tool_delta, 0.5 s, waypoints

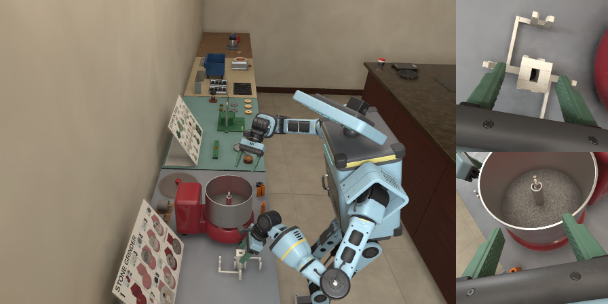R 98 919 1257, -34 70 -63, -88 0 48, 72. L 84 1115 931, -45 89 1, 2 0 100, 63. Base. Camera 1197, 1 56 83, 100 -2 0

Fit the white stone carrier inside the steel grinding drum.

R500500500 L501502518500500500500 B500500500
